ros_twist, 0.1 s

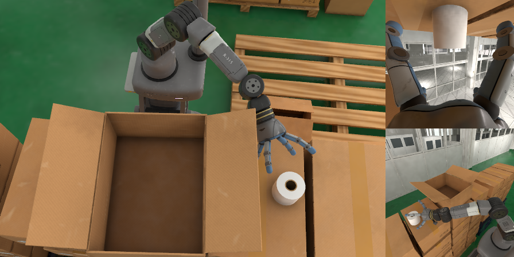R 475 429 1355, 81 47 -35, -14 73 66, 126, tips 0 -91 111, 91 0 112, 0 91 112, -91 0 112. Camera 844 215 2361, -41 -4 -91, -10 99 0

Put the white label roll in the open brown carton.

twist: {linear: {x: 0.057, y: 0.031, z: -0.013}, angular: {x: 0.00, y: 0.00, z: -0.13}}
gripper: {position: 0.126}
thumb: {thumb_x: 0.000, thumb_y: 0.055, thumb_z: 0.042}
index: {index_x: -0.054, index_y: 0.000, index_z: 0.038}
middle: {middle_x: 0.000, middle_y: -0.054, middle_z: 0.038}
ring: {ring_x: 0.052, ring_y: 0.000, ring_z: 0.037}
